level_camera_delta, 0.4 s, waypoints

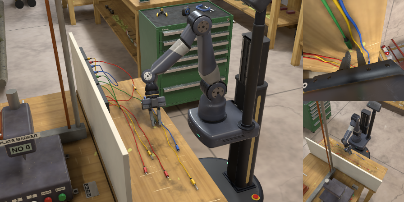R -7 1034 1453, 12 82 -56, 98 0 20, 21. Base. Camera 1051, -2 53 85, 100 3 0

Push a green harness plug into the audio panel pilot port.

R495501520 B500500500
